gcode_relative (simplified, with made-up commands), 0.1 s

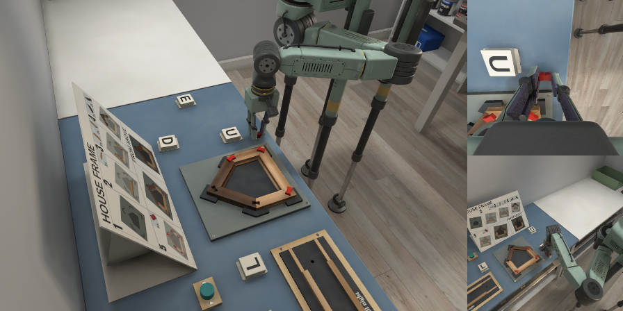R 464 224 31, 0 0 -100, -100 7 0, 21. Base. Camera 895 918 755, -32 -62 -72, -91 42 4

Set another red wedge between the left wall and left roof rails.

G91 G1 X0.0 Y0.0 Z8.9 A0.0 B0.0 C0.0 S0.2
